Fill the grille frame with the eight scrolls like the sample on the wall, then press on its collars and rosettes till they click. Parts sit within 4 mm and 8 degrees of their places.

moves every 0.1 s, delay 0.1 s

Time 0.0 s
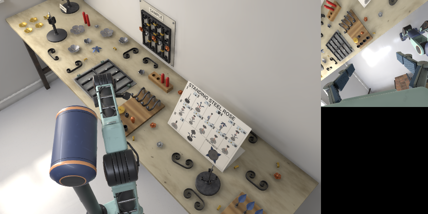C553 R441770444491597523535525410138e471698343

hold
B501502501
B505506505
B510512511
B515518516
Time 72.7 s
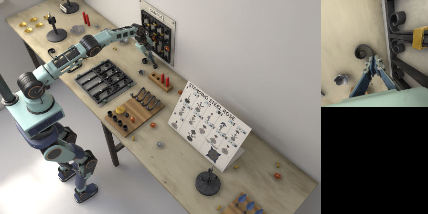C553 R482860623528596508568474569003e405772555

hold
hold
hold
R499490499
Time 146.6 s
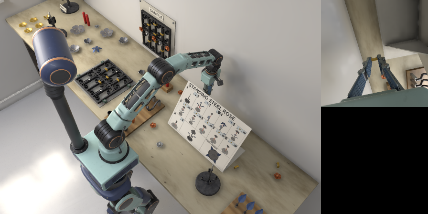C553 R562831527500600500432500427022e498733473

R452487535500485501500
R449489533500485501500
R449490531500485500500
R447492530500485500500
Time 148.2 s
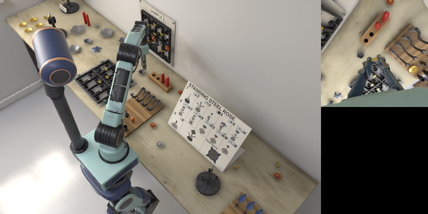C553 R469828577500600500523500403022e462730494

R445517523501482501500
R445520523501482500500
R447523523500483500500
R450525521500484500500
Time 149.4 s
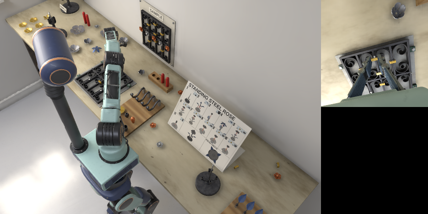C553 R425853596500600500567500426022e441759513

hold
R500502500
R500505500
R500506500
R500505500
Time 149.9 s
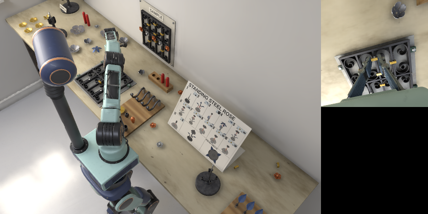C553 R425854596500600500567500426022e441760513

R500506500
R500507500
R500505500
R500502500
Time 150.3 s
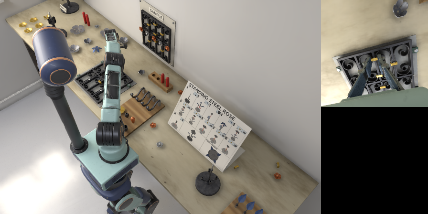C553 R425857596500600500567500426022e441761514

hold
hold
R500501500500500500510
R500501500500500500507
hold
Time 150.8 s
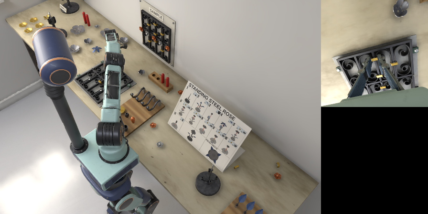C553 R425857596500600500567500426024e441761514

hold
hold
hold
R500498500
R500495501500500499483
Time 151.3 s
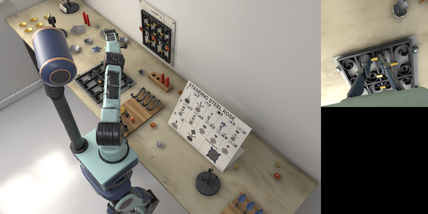C553 R425857596500600500567500426029e441761514

R500495501
hold
hold
hold
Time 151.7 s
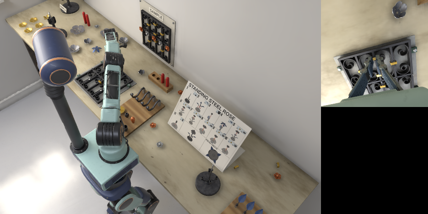C553 R425855597501600500567500426012e441761514

R500502500
R500505500
R500509500
R500513500
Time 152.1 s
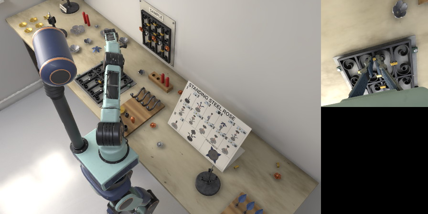C553 R425856597501600500567500426012e441761514

R500518500
R500523499499500500500
R500523500
R500523500
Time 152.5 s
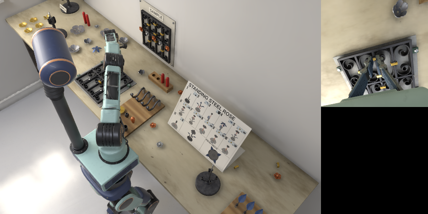C553 R425856596500600501567501426012e441762514

hold
hold
R502502497499500500506e507492497
R506481492500499500521
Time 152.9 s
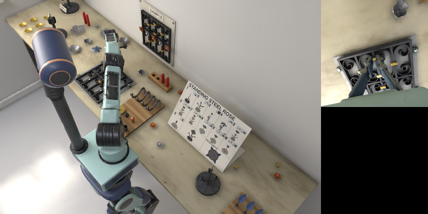C553 R425856596500600500567500426012e441761514

R516467479501498500500
R524460467502497500500
R532469458501496499500
R535475454500495499500
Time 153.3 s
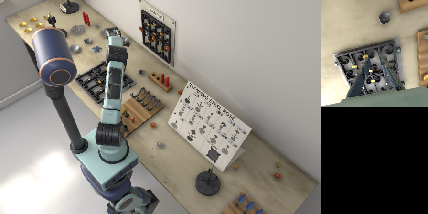C553 R432844586501600503569501428033e447744507

R537477452500494499500
R537479451500493499500
R537482451500493499500
R538485451500493499500
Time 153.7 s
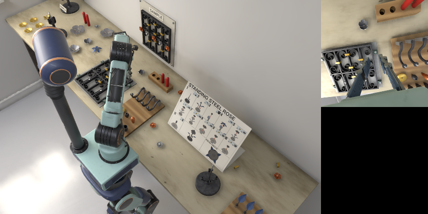C553 R448835565502600504576501435033e456723489

R539487452500492499500
R539488452500491499500
R539489451500491499500
R539491450500492499500
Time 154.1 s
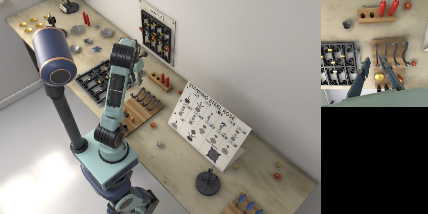C553 R467829541503600507584501446033e461708465

R539493451500492499500
R539494452501491499500
R540495451501491499500
R541496450501491499500
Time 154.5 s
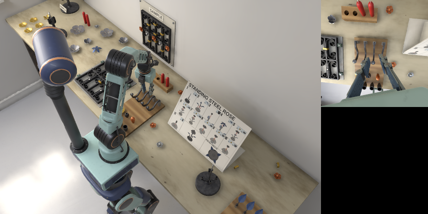C553 R484826520504599510590501457033e460701448

R541498452501491499500
R541498452501490499500
R540498452501490499500
R541499451501490499500
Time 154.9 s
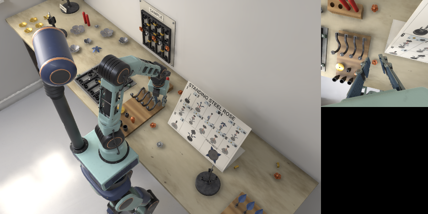C553 R500825501503599513595501469033e457699440

R541499451501490499500
R541499452501490499500
R541499453501491499500
R542500453501491499500
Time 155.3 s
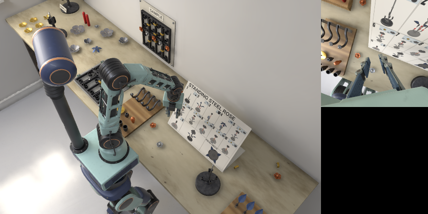C553 R520824477502599516599501484033e459699434

R542500453501490499500
R543500453501490499500e526507487
R543500455501490499500
R543501454501491499500
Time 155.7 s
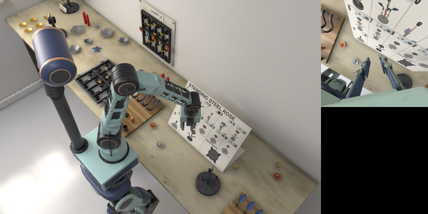C553 R536824459500598518600501497033e467701430

R543502455502491500500
R544503454502491500500
R545504455502491499500
R546505456501490499500
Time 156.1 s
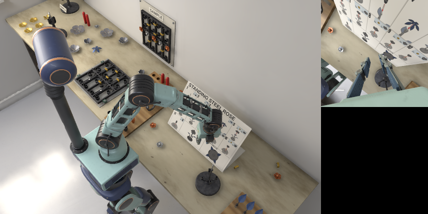C553 R557825437497598522599501512033e486709420

R547507458501490500500
R548510460502491500500
R550516464502490499500
R550521474502490499500
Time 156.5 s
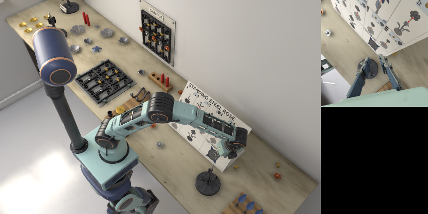C553 R575829421493597523597501525033e499720413

R549529493502491500500
R545537509501492500500
R534541521501493499500
R522540523501495498500
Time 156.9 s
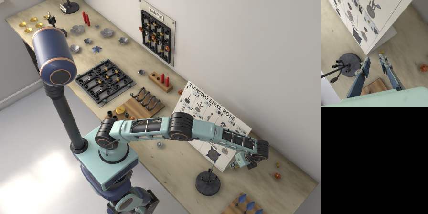C553 R596844420488596525592501540033e522749409

R512533517
R505524510
R502512505500500499500
hold
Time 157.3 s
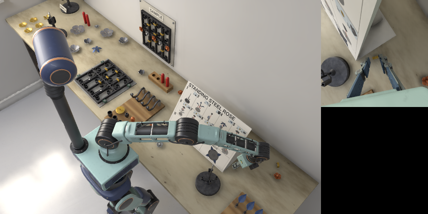C553 R599855424488596525591500542033e525756411

hold
hold
hold
hold
R500504500
